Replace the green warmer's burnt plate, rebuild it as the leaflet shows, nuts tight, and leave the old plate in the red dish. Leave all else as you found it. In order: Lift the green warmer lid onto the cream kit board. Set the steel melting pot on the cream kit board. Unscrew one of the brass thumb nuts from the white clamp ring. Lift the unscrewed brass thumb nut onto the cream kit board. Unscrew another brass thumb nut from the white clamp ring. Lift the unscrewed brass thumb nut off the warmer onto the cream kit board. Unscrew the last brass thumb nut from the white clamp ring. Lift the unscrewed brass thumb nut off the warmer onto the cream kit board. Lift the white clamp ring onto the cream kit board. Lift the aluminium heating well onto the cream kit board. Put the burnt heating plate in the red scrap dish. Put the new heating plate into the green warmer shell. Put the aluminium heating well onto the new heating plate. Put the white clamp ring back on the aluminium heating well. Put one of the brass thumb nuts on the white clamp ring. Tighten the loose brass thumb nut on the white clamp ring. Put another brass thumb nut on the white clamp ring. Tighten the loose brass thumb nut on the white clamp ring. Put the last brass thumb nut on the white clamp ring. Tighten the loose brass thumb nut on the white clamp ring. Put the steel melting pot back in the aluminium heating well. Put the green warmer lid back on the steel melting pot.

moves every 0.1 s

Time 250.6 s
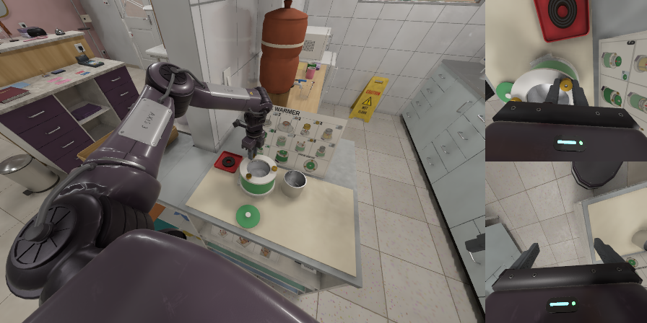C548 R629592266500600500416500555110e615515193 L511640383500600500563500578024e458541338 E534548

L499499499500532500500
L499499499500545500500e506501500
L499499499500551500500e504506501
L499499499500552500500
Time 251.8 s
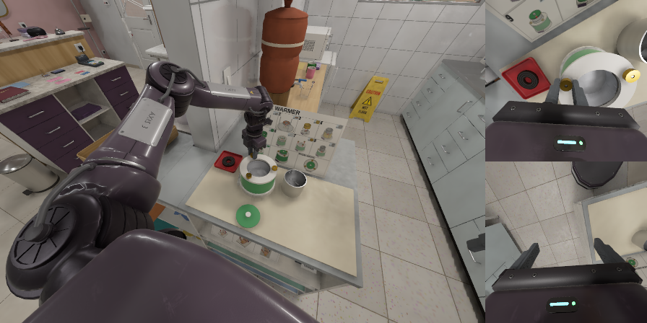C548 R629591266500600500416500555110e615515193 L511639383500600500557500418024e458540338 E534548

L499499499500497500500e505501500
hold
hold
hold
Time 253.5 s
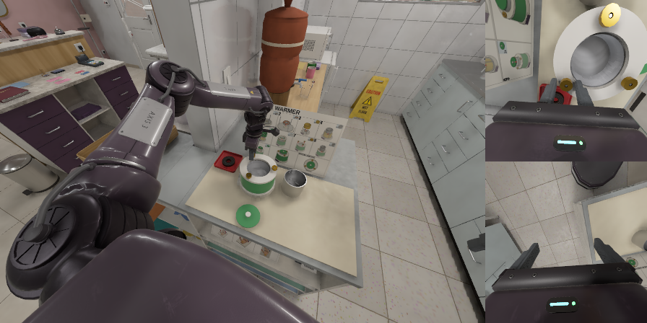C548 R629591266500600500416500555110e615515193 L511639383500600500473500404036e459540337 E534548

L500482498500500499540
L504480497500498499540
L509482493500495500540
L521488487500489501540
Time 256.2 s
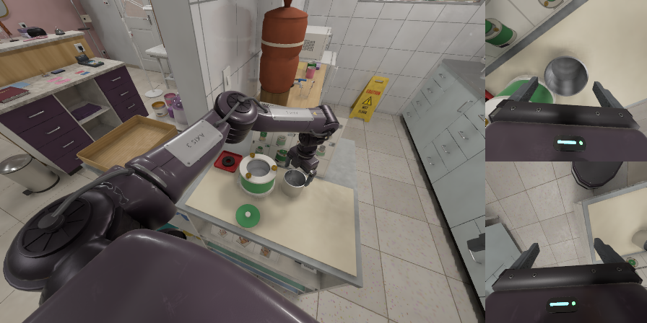C548 R629591266500600500416500555110e614515193 L558643359500600500553500415110e493551328 E534548

hold
L497508499
L497516500
L498517500
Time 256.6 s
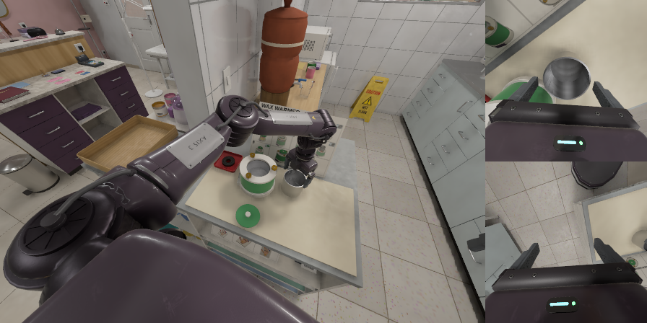C548 R629591266500600500416500555110e614515193 L558648359500600500553500415110e494553328 E534548

L499514499
L498511498
L497508499
L498504499
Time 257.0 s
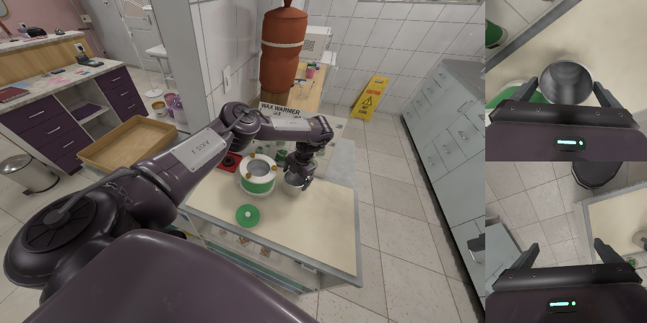C548 R629591266500600500416500555110e614515193 L558653359500600500553500415110e495556327 E534548

hold
hold
L497499499500500500481
hold
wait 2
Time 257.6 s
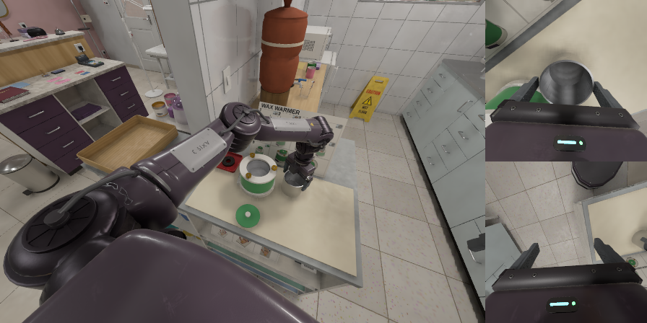C548 R629591266500600500416500555110e614515193 L558653359500600500553500415100e495557327 E534548

hold
hold
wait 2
L498490499
L498480499
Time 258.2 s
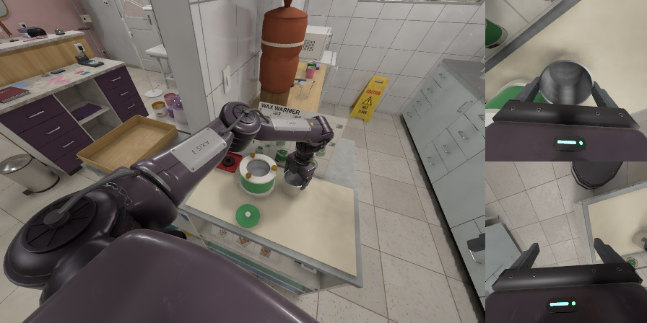C548 R629591266500600500416500555110e614514193 L558651359500600500553500415098e495556327 E534548

L498472499
L497468499
L498465499e500479501
L498466498e500476499
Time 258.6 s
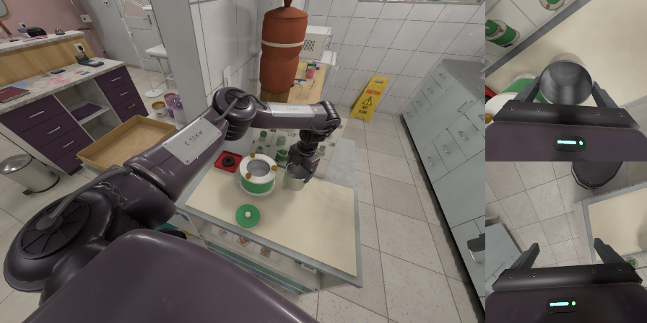C548 R629591266500600500416500555110e614515193 L558638359500600500553500415098e492548329 E534548

L498467499e502475496
L498467499e502477495
L498466499e502477494
L497467499500499500500e503478493
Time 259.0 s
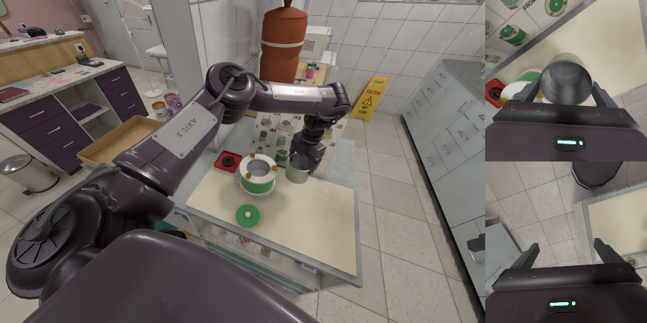C548 R629591266500600500416500555110e614515193 L558624359500600500553500415098e491536328 E534548

L494471500500497500500e500482495
L489475501500492500500e495485498
L475480504500479500500e482484504
L462485506500466500500e467486510
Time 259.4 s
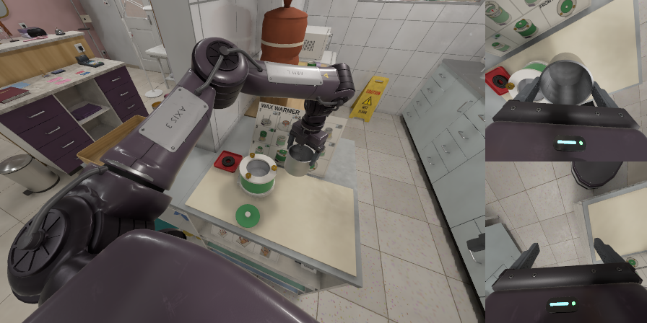C548 R629591266500600500416500555110e614515193 L552613360500600500566500425098e485527328 E534548

L453489508500458500500e460488511
L448493509500455500500e458492510
L448497509500454500500e458496508
L451500508500455500500e461498505
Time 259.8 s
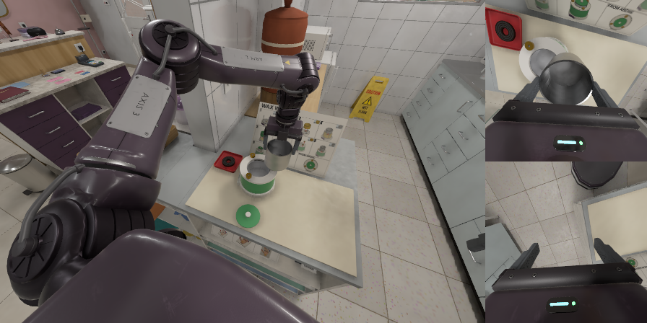C548 R629591266500600500416500555110e615515193 L532610364500600501599500483098e465523332 E534548

L458505507499461500500e468504504
L467508505499469500500
L479510503500480500500
L490509501500491500500
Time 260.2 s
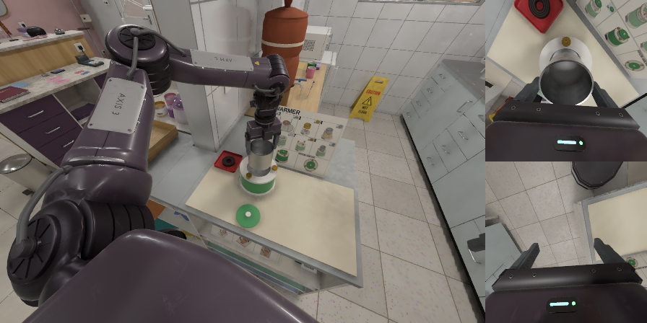C548 R629591266500600500416500555110e615515193 L517613366501600500595499531098e452525334 E534548

L496505499500497501500
hold
hold
hold
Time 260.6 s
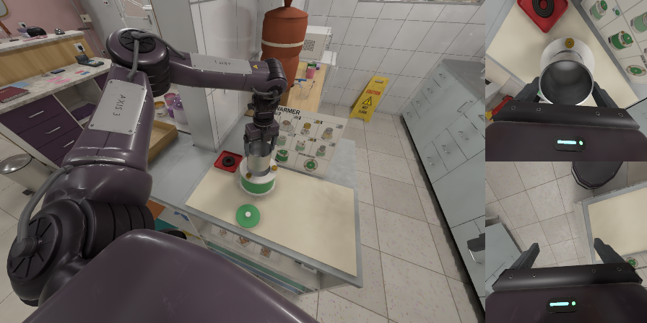C548 R629591266500600500416500555110e614515193 L516615366500600500594500533098e452526334 E534548

hold
hold
hold
L500499500
hold
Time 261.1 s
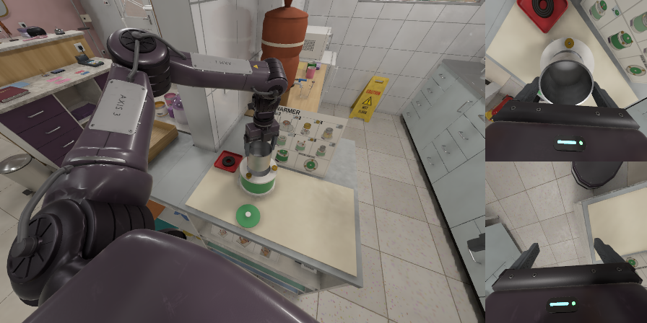C548 R629591266500600500416500555110e615515193 L517615366500600500594500533098e452526334 E534548

hold
hold
hold
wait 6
L499507499500499499500
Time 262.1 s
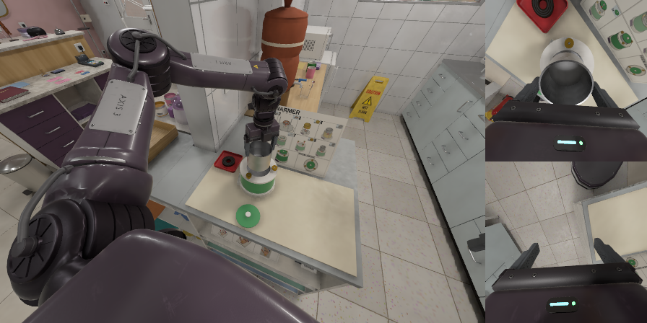C548 R629591266500600500416500555110e615515193 L517615367500600500594500533098e452526334 E534548

L500515499500498499500
L499518499
L499516500
L499513499
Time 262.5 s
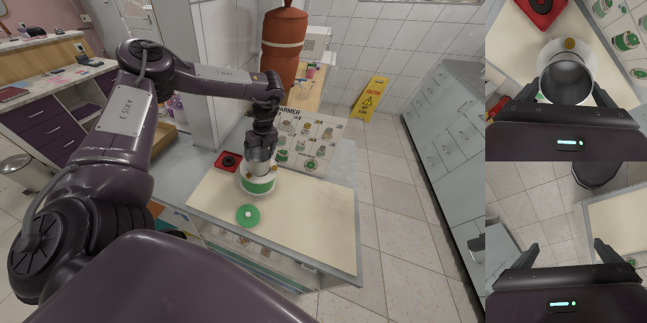C548 R629591266500600500416500555110e615515193 L517623366500600500594500535098e452530335 E534548

L499509499
L499507499
L499505499
L499502499
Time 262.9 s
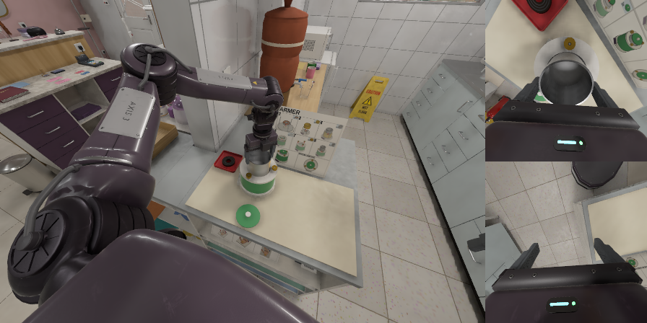C548 R629591266500600500416500555110e615515193 L517626367500600500594500535098e453532336 E534548

hold
hold
L499506499
L499513499
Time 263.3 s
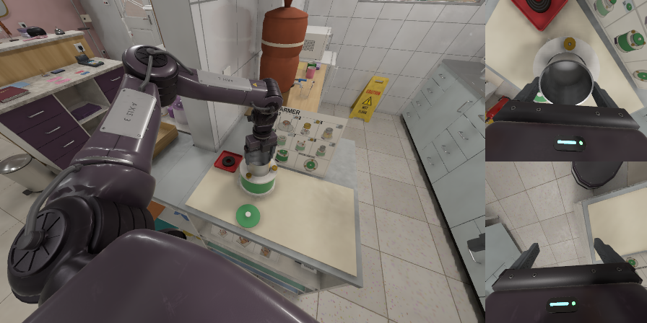C548 R629591266500600500416500555110e615515193 L517629367500600500594500535098e453533336 E534548

L499517499
L499517499
L499516499
L498513499e508504501
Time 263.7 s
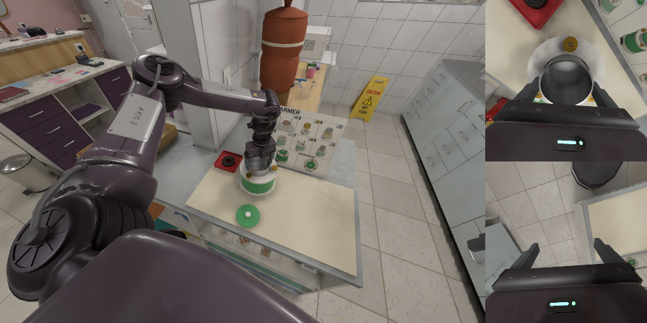C548 R629591266500600500416500555110e615515193 L517637366500600500594500535098e454537337 E534548

L498510499e507504501
L499506499e506505501
hold
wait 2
L499500499500500500512
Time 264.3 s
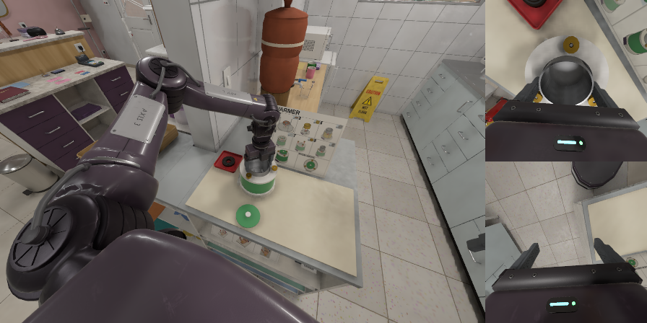C548 R629591266500600500416500555110e615515193 L517639367500600500594500535098e455538337 E534548

hold
hold
hold
hold
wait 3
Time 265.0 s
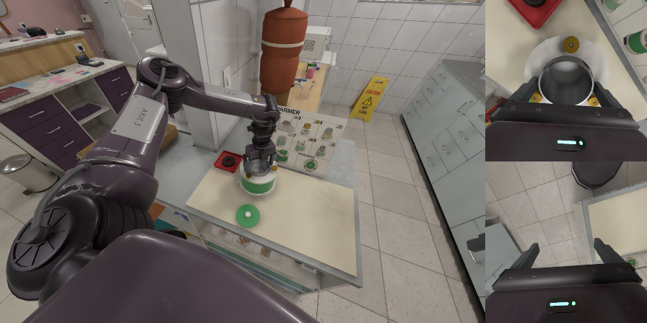C548 R629591266500600500416500555110e615515193 L517639367500600500594500535110e455538337 E534548

L499490499
L499480499500499500460
L498476495501497500460
L496477488500494500460
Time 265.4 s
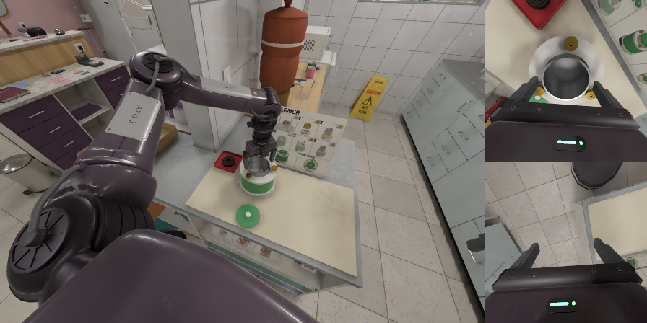C548 R629591266500600500416500555110e615515193 L517633366500600500593500537110e453535337 E534548

L491483474500485500500
L488491460500475500500
L485501450500469500500e479505499
L483510445499467500500e482507499
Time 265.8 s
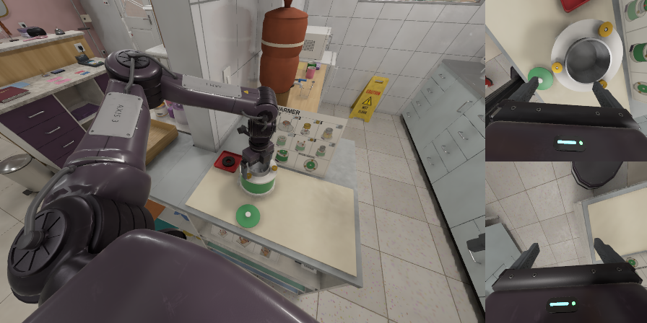C548 R629591266500600500416500555110e615515193 L513629350500600501575499566103e444535336 E534548

L484521447499468500460e489512500
L486531451499470500460
L489540460499475500471
L492544471500481500500
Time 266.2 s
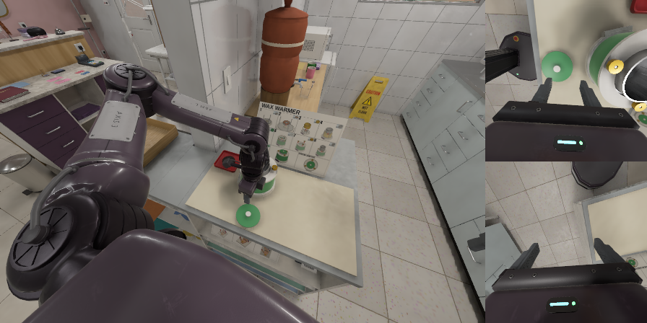C548 R629591266500600500416500555110e615514194 L507641329500600500539500592048e440542337 E534548

L494542481500488500500
L496535490500494499500
L497525495
L498516497e506506501
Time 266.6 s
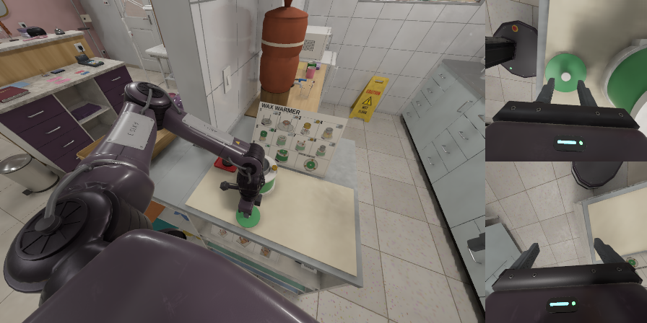C548 R629591266500600500416500555110e615514193 L505657323500600501528499596045e443550338 E534548

L499507499500500500500
hold
hold
hold
hold
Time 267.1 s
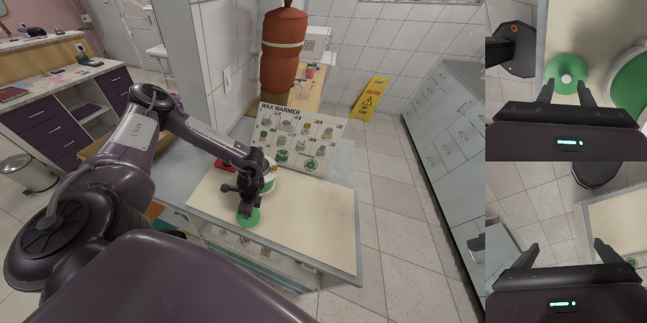C548 R629591266500600500416500555110e615515193 L505659323500600501528499596045e444551338 E534548

L499506500
L500512500
L499512500
L499510500
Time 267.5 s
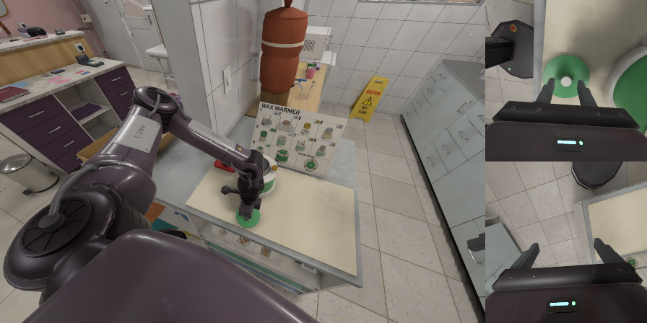C548 R629591266500600500416500555110e615515193 L505664324500600500528500596045e445553338 E534548

L499509499
L499507499
L499503499
hold
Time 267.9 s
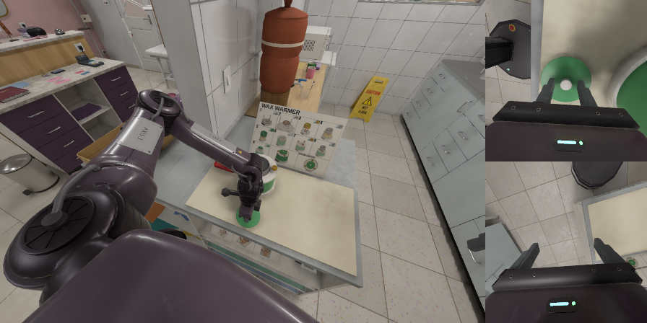C548 R629591266500600500416500555110e615515193 L505667324500600500528500596045e446555338 E534548

L499500499500500500471
hold
hold
hold
hold
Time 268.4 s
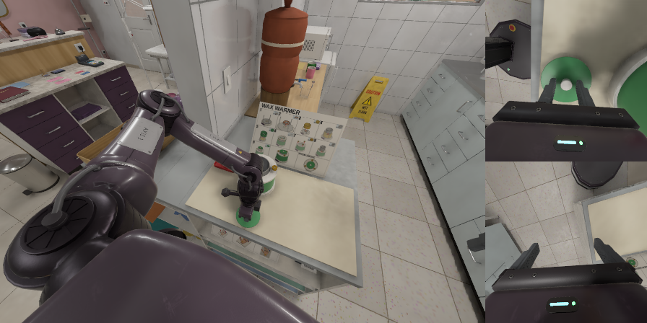C548 R629591266500600500416500555110e615515193 L505667324500600500528500596032e446555338 E534548

hold
hold
hold
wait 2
L499491500
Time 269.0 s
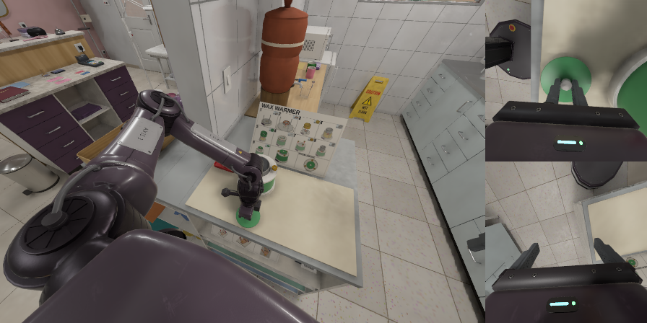C548 R629591266500600500416500555110e615514193 L505666323500600500528500596022e446555338 E534548

L499481500
L499474499
L499470499e495484499
L499468500e496482499
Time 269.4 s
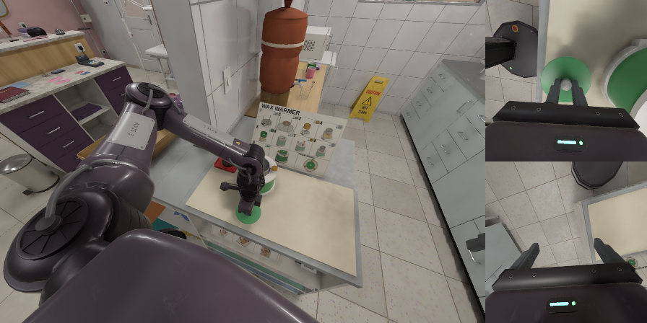C548 R629592266500600500416500555110e615515193 L506655324500600501528499596022e443551338 E534548

L499468500
L499469499
L499469499
L499469499
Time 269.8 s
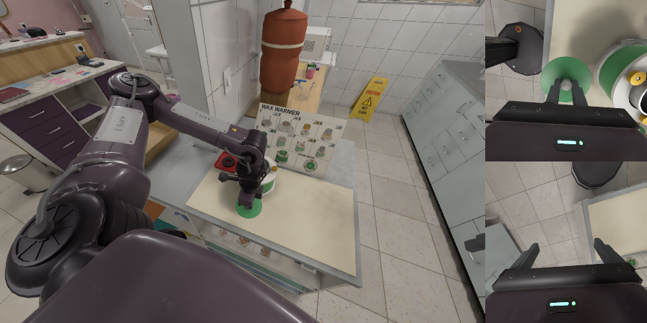C548 R629592266500600500416500555110e615515193 L505642323500600501528499596022e439544337 E534548

L499469500
L500470505499496500500e496484496
L502472513499491500500e500477495
L507476527500483500500e503482497
